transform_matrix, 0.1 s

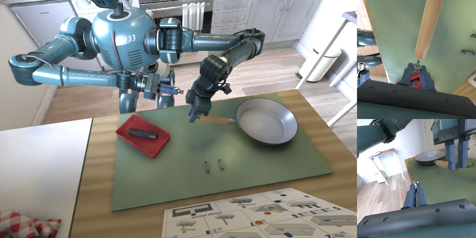R 241 250 924, -7 96 -27, 100 8 2, 5. L 368 331 923, 5 -27 -96, 99 17 1, 22. Base. Camera 758 354 1415, -60 -11 -79, -13 99 -4
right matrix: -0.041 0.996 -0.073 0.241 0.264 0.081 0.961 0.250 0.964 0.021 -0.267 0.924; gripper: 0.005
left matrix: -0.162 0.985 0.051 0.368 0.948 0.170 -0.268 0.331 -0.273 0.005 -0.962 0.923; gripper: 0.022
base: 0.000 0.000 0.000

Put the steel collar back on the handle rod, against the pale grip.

right matrix: -0.041 0.996 -0.073 0.241 0.264 0.081 0.961 0.250 0.964 0.021 -0.266 0.924; gripper: 0.000
left matrix: -0.163 0.985 0.052 0.368 0.948 0.170 -0.268 0.335 -0.273 0.005 -0.962 0.921; gripper: 0.000
